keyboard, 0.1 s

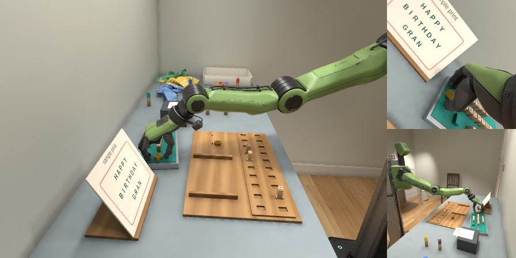R -101 441 742, -6 98 18, -99 -3 -15, 38, tips 15 21 124, 24 74 125, 6 74 125, -10 40 66. Base. Camera 482, 1 42 91, 100 -3 0

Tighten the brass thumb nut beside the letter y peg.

> x2 thumb 0 1 0 index 0 -2 0 middle 0 -3 0
